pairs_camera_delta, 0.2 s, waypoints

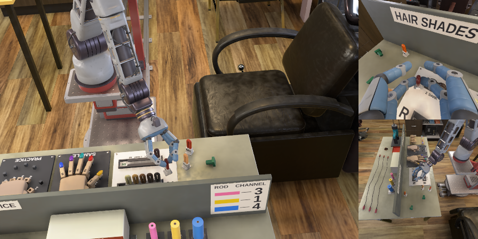R -38 132 1263, 43 90 -5, -86 38 -35, 24, tips 18 -20 147, 18 20 146, -18 9 144, -18 -10 144. Camera 1077, -5 -72 -69

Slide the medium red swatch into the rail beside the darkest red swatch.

position x=-17 y=-12 z=+13 rotation rx=-0.7 ry=-7.6 rz=-7.2 grip=+1 thumb thumb_x=+0 thumb_y=+0 thumb_z=+0 index index_x=+0 index_y=+0 index_z=+0 middle middle_x=+0 middle_y=-9 middle_z=-4 ring ring_x=+0 ring_y=+9 ring_z=-4
